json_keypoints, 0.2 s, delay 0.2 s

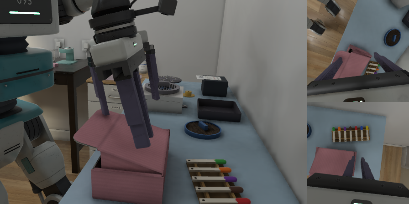R 586 -183 149, 26 9 -96, 25 -97 -2, 24. L 467 5 137, 20 5 -98, 61 77 17, 128. Base. Camera 750 -560 344, -35 88 -31, 92 38 5
{"right": {"points": [555.0, -193.6, 264.7, 580.7, -161.7, 149.8, 591.9, -204.7, 148.9]}, "left": {"points": [443.4, -1.5, 254.3, 512.3, 62.1, 149.1, 422.1, -52.4, 124.6]}, "base": [0.0, 0.0, 0.000]}

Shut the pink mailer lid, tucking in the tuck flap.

{"right": {"points": [599.1, -106.3, 229.6, 590.4, -56.9, 109.7, 617.4, -153.0, 109.7]}, "left": {"points": [437.4, -2.7, 226.7, 506.3, 61.1, 121.6, 415.8, -53.3, 96.9]}, "base": [-0.1, 0.0, 0.000]}
